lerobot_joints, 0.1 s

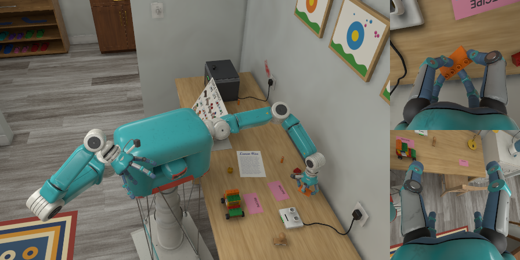R joints 87 73 -11 127 -68 93 -37, 315 -182 533, 51 55 -67, 62 -77 -16, 126, tips 0 -73 123, 72 0 123, 0 72 123, -72 0 123. L joints 33 97 -57 84 -79 63 -162, 358 642 79, 2 2 -100, -93 -37 -2, 57, tips 0 35 122, 13 0 121, 0 -35 123, -15 0 122. Torso joints 410. Base. Camera 1045 -333 1412, -67 32 -67, 43 90 1
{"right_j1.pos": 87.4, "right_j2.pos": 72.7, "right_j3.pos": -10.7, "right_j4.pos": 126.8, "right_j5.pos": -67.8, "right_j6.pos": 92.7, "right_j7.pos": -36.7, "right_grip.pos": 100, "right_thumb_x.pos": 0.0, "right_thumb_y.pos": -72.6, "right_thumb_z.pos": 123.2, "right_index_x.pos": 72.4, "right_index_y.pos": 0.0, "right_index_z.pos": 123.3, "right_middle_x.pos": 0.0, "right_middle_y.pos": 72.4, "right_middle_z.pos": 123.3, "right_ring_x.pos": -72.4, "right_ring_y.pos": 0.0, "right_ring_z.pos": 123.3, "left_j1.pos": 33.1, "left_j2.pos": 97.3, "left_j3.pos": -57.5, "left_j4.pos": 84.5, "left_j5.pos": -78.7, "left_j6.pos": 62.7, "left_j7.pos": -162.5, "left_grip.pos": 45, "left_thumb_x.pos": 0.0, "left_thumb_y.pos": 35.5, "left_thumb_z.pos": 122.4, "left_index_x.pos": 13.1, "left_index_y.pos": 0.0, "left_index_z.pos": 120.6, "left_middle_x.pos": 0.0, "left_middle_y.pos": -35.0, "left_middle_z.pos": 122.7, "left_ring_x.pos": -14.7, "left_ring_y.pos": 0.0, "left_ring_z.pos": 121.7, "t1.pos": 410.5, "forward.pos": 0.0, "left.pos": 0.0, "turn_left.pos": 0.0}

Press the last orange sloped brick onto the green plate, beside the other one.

{"right_j1.pos": 87.3, "right_j2.pos": 72.8, "right_j3.pos": -10.5, "right_j4.pos": 126.9, "right_j5.pos": -67.7, "right_j6.pos": 92.7, "right_j7.pos": -36.8, "right_grip.pos": 100, "right_thumb_x.pos": 0.0, "right_thumb_y.pos": -72.5, "right_thumb_z.pos": 123.2, "right_index_x.pos": 72.3, "right_index_y.pos": 0.0, "right_index_z.pos": 123.3, "right_middle_x.pos": 0.0, "right_middle_y.pos": 72.3, "right_middle_z.pos": 123.3, "right_ring_x.pos": -72.3, "right_ring_y.pos": 0.0, "right_ring_z.pos": 123.3, "left_j1.pos": 33.1, "left_j2.pos": 107.0, "left_j3.pos": -55.3, "left_j4.pos": 95.4, "left_j5.pos": -81.7, "left_j6.pos": 58.9, "left_j7.pos": -155.6, "left_grip.pos": 34, "left_thumb_x.pos": 0.0, "left_thumb_y.pos": 7.5, "left_thumb_z.pos": 110.4, "left_index_x.pos": -13.9, "left_index_y.pos": 0.0, "left_index_z.pos": 101.6, "left_middle_x.pos": -2.0, "left_middle_y.pos": 4.9, "left_middle_z.pos": 101.7, "left_ring_x.pos": 18.3, "left_ring_y.pos": 0.0, "left_ring_z.pos": 97.7, "t1.pos": 410.5, "forward.pos": 0.0, "left.pos": 0.0, "turn_left.pos": 0.0}
